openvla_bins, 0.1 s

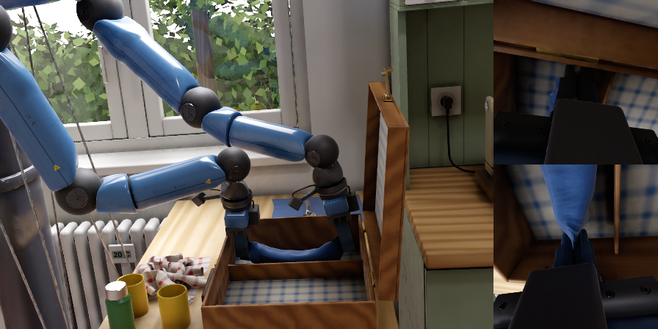R -10 194 1446, 9 87 49, -9 50 -86, 6. L 227 178 1417, 30 92 25, -11 29 -95, 6. Base. Camera 659, -10 -95 -28

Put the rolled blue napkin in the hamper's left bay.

128 130 130 128 128 128 0 128 130 130 128 128 128 0 128 128 128
